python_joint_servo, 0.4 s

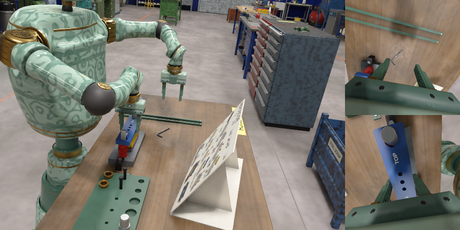R joints 78 10 -97 113 105 -106 33, 300 15 99, 0 -1 -100, -97 -25 0, 54. L joints 94 62 -100 122 114 -97 14, 382 269 164, 1 -1 -100, 97 25 0, 66. Torso joints 420. Base. Camera 786 -957 663, -28 87 -42, 94 34 9
right.servo_j([1.354, 0.182, -1.696, 1.974, 1.833, -1.851, 0.585])
right.gripper.move(0.054)
left.servo_j([1.642, 1.086, -1.748, 2.133, 1.996, -1.691, 0.246])
left.gripper.move(0.066)
torso.move(0.420)
base.move(0.000, 0.000, 0.000)

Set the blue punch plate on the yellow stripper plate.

right.servo_j([1.352, 0.181, -1.697, 1.972, 1.833, -1.850, 0.581])
right.gripper.move(0.069)
left.servo_j([1.641, 1.086, -1.748, 2.133, 1.995, -1.691, 0.246])
